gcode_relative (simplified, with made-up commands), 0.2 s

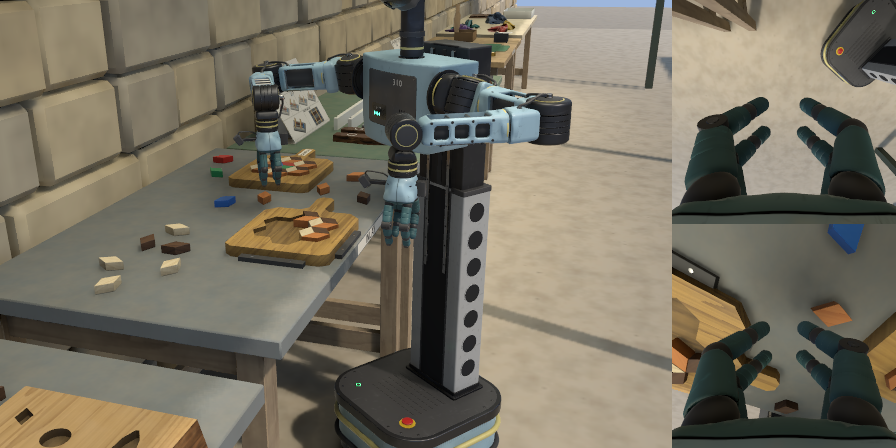R 377 -200 92, 0 1 -100, -36 -93 -1, 28, tips 19 -22 131, 19 22 131, -19 22 131, -19 -22 131. L 394 389 115, 0 -1 -100, -81 -59 0, 31, tips 18 24 131, 19 -24 131, -19 -24 131, -19 24 131. Base. Camera 1291 1485 672, -52 -78 -35, -83 56 -1

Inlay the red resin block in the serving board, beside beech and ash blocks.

T1 G91 G1 X-5.8 Y-55.5 Z-0.9 A-0.1 B0.1 C-0.4 S28.1
